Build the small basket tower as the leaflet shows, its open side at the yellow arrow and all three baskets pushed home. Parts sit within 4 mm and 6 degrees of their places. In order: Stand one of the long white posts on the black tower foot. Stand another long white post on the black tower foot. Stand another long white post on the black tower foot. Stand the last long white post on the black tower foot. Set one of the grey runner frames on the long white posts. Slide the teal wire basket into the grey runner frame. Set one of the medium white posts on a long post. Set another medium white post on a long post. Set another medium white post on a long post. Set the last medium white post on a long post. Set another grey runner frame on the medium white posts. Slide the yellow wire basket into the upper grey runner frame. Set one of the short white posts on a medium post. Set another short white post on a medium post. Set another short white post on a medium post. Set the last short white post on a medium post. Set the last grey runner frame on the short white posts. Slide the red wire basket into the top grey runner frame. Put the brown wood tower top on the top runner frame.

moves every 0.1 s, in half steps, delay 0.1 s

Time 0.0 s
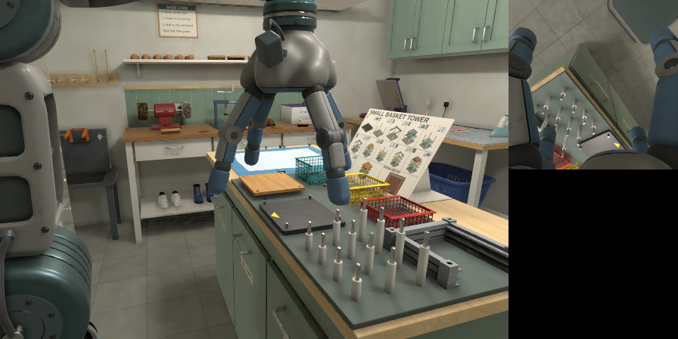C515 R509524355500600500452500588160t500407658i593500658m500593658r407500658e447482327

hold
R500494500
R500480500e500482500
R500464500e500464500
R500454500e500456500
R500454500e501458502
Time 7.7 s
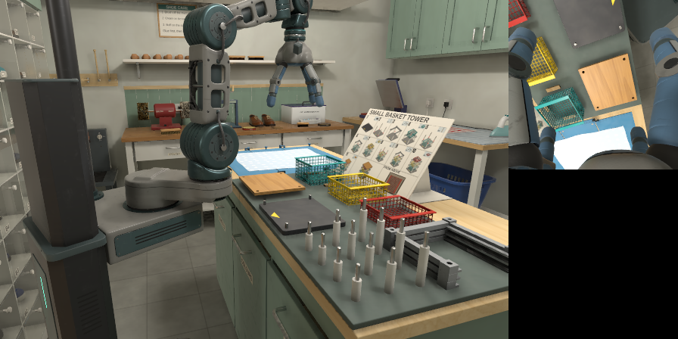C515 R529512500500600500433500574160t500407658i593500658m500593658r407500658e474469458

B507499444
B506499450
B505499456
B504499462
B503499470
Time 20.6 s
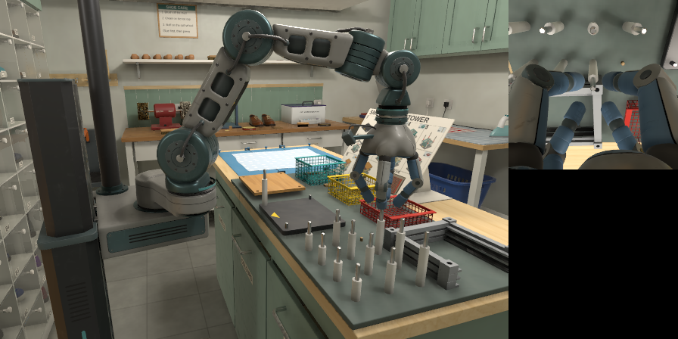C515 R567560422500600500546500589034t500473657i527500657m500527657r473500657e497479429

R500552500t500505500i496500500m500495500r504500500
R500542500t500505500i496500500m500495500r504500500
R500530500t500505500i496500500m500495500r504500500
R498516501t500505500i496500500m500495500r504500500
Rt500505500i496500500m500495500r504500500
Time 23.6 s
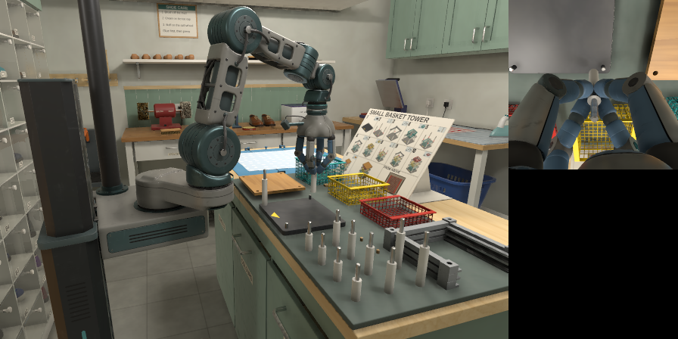C515 R543562496500600501546499589009t500487657i515500657m500515658r486500657e488472455

R496500514
hold
hold
hold
R500506497502500499500
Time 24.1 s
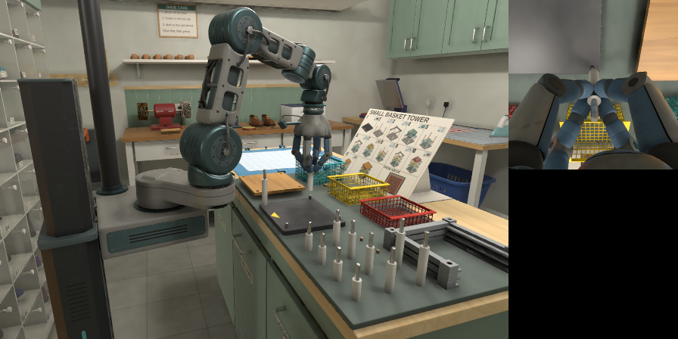C515 R542562500500600501546499589009t500487657i515500657m500515658r486500657e488472457

R500514497500500497500
R499516498
R500516500
R500516500
R500516497
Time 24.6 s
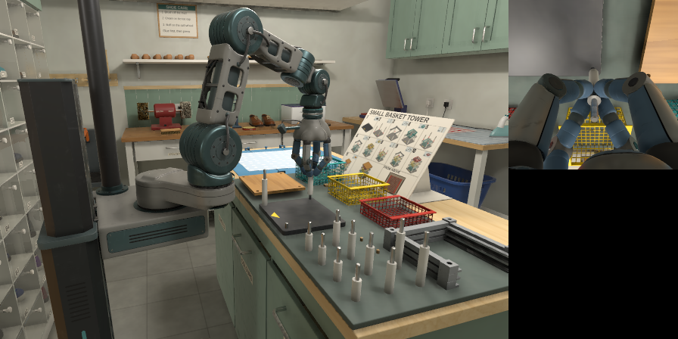C515 R542565499501600501546498589009t500487657i515500657m500515658r486500657e489472457

R500516500
R500514500
R500510500t500514493r520500488
R500508500
hold
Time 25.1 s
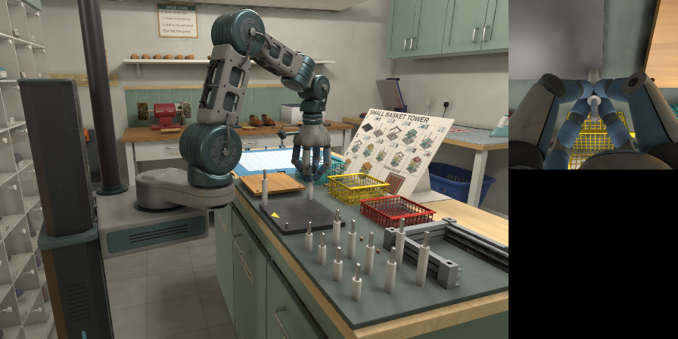C515 R542569499501600501546498589009t500487657i515500657m500515658r486500657e490473458

hold
Rt500510495i485500492m500483491r515500491
R500502500t500503498i495500497m500494497r505500497
Rt500499500i501500500m500501500r499500500
Rt500497500i503500500m500503500r497500500
Rt500495500i505500500m500505500r495500500
R500498500t500484500i516500500m500515499r485500500
R500480500t500486500i513500500m500513499
R500462500t500491500i508500500m500508500r491500500
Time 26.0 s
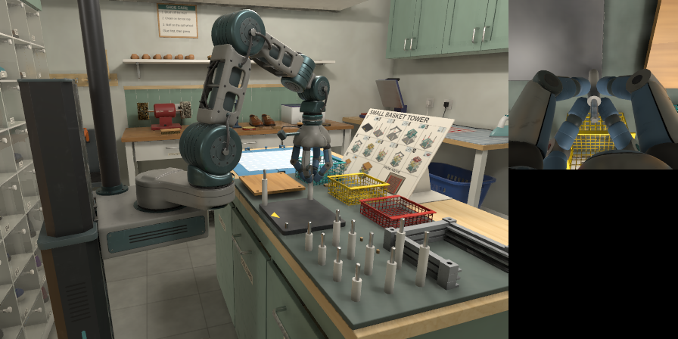C515 R542569499501600501546498589023t500479658i522500657m500521658r480500657e490473458

R500440497
R502430490
R514446457
R526474422e491502461
R534492400
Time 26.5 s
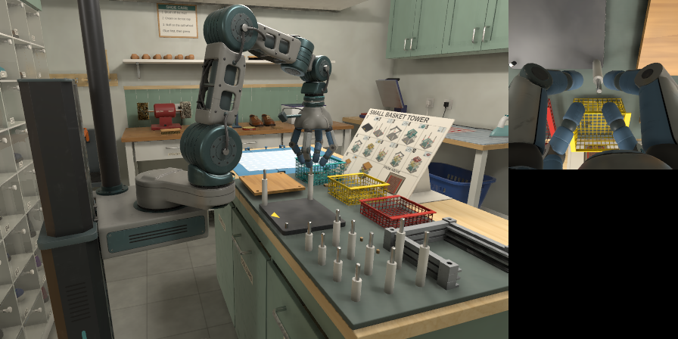C515 R543555496502600501546498589040t500470658i530500657m500530658r471500657e486471453

R535498397
R533502401498500501500
R533504401
R533504398
R533502398
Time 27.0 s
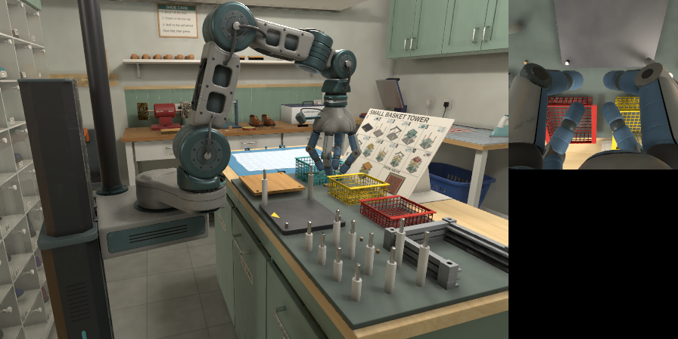C515 R552554469501600501546499589040t500470658i530500657m500530658r471500657e486472444

R534504400
R534506400
R534506400
R534504400
R533504401497500500500e529522463
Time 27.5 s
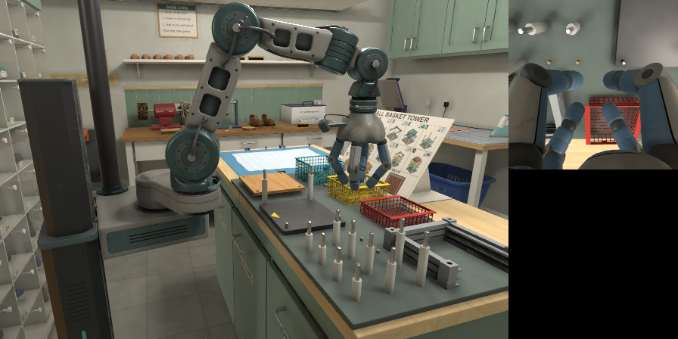C515 R561556442500600501546499589040t500470658i530500657m500530658r471500657e490474436

R532506404e532524463
R529506412
R526506422
R522504435
R518504446
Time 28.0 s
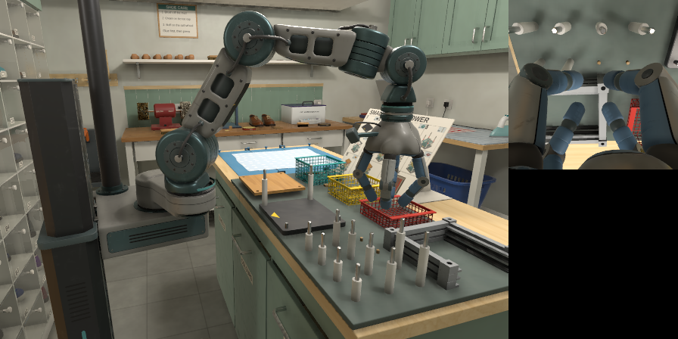C515 R569557417500600500546500589040t500470658i530500657m500530658r471500657e498480427

R512502461
R510502474
R505500488
hold
hold
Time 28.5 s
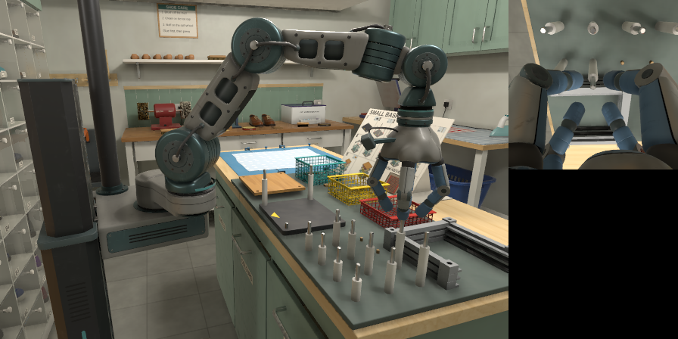C515 R572558407500600500546500589040t500470658i530500657m500530658r471500657e502483423

hold
R500520500t500505500i496500500m500494500r505500500
R500540500
R500552500t500505500i496500500m500494499
R500556500t500505500i496500500m500494499r505500500
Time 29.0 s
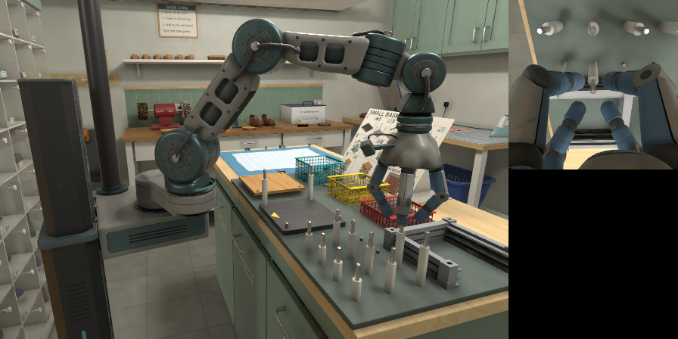C515 R572562407500600500546500589033t500474658i527500657m500526658r474500657e503483423

R497552500t500505500i496500500m500494500r505500500
R499544498t500505500i496500500
R500534500t500505500i496500500m500496500r505500500
R500526500t500505500i496500500m500495500r505500500
R500512500500500500500t500505500i496500500m500495500r505500500
